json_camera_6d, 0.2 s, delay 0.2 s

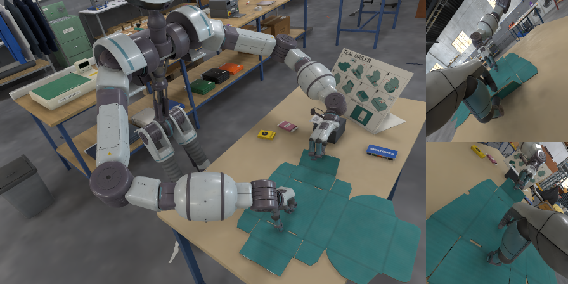R 264 271 994, 30 82 49, 58 -57 58, 50, tips 21 9 153, 21 105 154, 9 55 90. L 442 76 1161, 3 97 26, 65 -22 73, 6, tips 25 -38 132, 27 -75 133, 9 -54 90. Base. Camera 1673, -17 -78 -60
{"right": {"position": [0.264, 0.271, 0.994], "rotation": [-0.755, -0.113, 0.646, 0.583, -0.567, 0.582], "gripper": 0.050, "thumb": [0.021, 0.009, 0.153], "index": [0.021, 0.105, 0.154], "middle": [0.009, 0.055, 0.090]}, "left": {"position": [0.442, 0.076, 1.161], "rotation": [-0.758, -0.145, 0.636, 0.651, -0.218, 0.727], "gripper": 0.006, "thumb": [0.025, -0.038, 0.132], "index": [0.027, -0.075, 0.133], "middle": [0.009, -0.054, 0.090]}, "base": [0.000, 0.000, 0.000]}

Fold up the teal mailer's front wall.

{"right": {"position": [0.266, 0.283, 1.002], "rotation": [-0.759, -0.116, 0.641, 0.576, -0.578, 0.578], "gripper": 0.046, "thumb": [0.021, 0.012, 0.153], "index": [0.022, 0.104, 0.154], "middle": [0.009, 0.055, 0.090]}, "left": {"position": [0.440, 0.078, 1.155], "rotation": [-0.761, -0.146, 0.633, 0.642, -0.314, 0.699], "gripper": 0.000, "thumb": [0.025, -0.044, 0.130], "index": [0.028, -0.071, 0.131], "middle": [0.009, -0.054, 0.083]}, "base": [0.000, 0.000, 0.000]}
